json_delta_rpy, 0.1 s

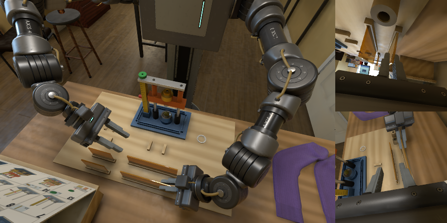R 636 -55 983, 0 77 -64, 100 0 0, 38. L 691 95 869, 0 -76 -64, 100 0 0, 9. Base. Camera 829 128 1442, -59 -14 -80, -26 96 2

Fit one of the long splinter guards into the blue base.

{"left": {"grip": 0.00}}
